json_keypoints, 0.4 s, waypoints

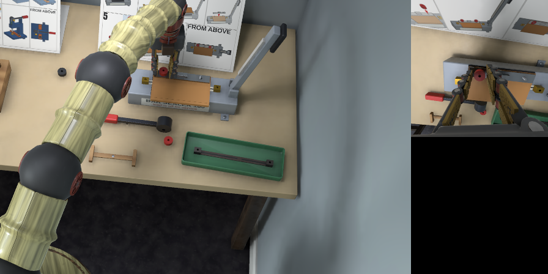R 657 -508 94, 0 1 -100, -21 -98 -1, 33. Camera -391 -116 1665, 44 -24 -86, -30 -95 11
{"arm": {"points": [657.4, -508.6, 214.3, 662.5, -481.6, 94.6, 651.4, -533.4, 94.1]}}

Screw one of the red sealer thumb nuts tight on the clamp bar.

{"arm": {"points": [655.6, -507.4, 214.3, 638.6, -486.0, 94.5, 671.9, -527.2, 94.1]}}
